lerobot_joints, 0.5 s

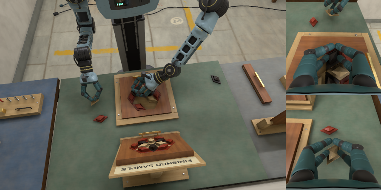R joints -25 3 7 134 5 -63 91, 437 -284 884, 72 -5 -69, -7 -100 0, 0, tips 19 -10 128, 19 6 127, -19 18 131, -19 -18 131. L joints 93 17 -136 86 17 25 150, 443 -65 879, -8 -80 -59, -99 10 -1, 0, tips 19 11 128, 19 -4 127, -19 -18 131, -19 18 131. Torso joints 735. Base. Camera 910 -106 1653, -48 8 -87, 23 97 -4
{"right_j1.pos": -24.7, "right_j2.pos": 3.0, "right_j3.pos": 6.8, "right_j4.pos": 134.0, "right_j5.pos": 5.0, "right_j6.pos": -63.5, "right_j7.pos": 91.1, "right_grip.pos": 0, "right_thumb_x.pos": 18.6, "right_thumb_y.pos": -9.8, "right_thumb_z.pos": 128.3, "right_index_x.pos": 18.6, "right_index_y.pos": 5.7, "right_index_z.pos": 127.2, "right_middle_x.pos": -18.6, "right_middle_y.pos": 18.0, "right_middle_z.pos": 130.8, "right_ring_x.pos": -18.6, "right_ring_y.pos": -18.1, "right_ring_z.pos": 130.8, "left_j1.pos": 93.4, "left_j2.pos": 17.3, "left_j3.pos": -135.8, "left_j4.pos": 86.4, "left_j5.pos": 16.6, "left_j6.pos": 25.0, "left_j7.pos": 150.3, "left_grip.pos": 0, "left_thumb_x.pos": 18.6, "left_thumb_y.pos": 10.7, "left_thumb_z.pos": 127.9, "left_index_x.pos": 18.6, "left_index_y.pos": -4.5, "left_index_z.pos": 126.9, "left_middle_x.pos": -18.6, "left_middle_y.pos": -18.2, "left_middle_z.pos": 131.2, "left_ring_x.pos": -18.6, "left_ring_y.pos": 17.7, "left_ring_z.pos": 130.6, "t1.pos": 734.7, "forward.pos": 0.0, "left.pos": 0.0, "turn_left.pos": 0.0}

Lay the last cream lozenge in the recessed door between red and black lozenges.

{"right_j1.pos": -24.7, "right_j2.pos": 3.0, "right_j3.pos": 6.8, "right_j4.pos": 134.0, "right_j5.pos": 5.0, "right_j6.pos": -63.5, "right_j7.pos": 91.1, "right_grip.pos": 0, "right_thumb_x.pos": 18.6, "right_thumb_y.pos": -10.1, "right_thumb_z.pos": 128.2, "right_index_x.pos": 18.6, "right_index_y.pos": 5.3, "right_index_z.pos": 127.1, "right_middle_x.pos": -18.6, "right_middle_y.pos": 6.4, "right_middle_z.pos": 126.8, "right_ring_x.pos": -18.6, "right_ring_y.pos": -6.6, "right_ring_z.pos": 126.8, "left_j1.pos": 91.6, "left_j2.pos": 17.3, "left_j3.pos": -135.3, "left_j4.pos": 85.2, "left_j5.pos": 16.4, "left_j6.pos": 25.0, "left_j7.pos": 149.1, "left_grip.pos": 0, "left_thumb_x.pos": 18.6, "left_thumb_y.pos": 11.2, "left_thumb_z.pos": 128.5, "left_index_x.pos": 18.6, "left_index_y.pos": -4.2, "left_index_z.pos": 126.9, "left_middle_x.pos": -18.6, "left_middle_y.pos": -4.0, "left_middle_z.pos": 126.1, "left_ring_x.pos": -18.6, "left_ring_y.pos": 5.0, "left_ring_z.pos": 125.9, "t1.pos": 734.7, "forward.pos": 0.1, "left.pos": 0.1, "turn_left.pos": 0.0}
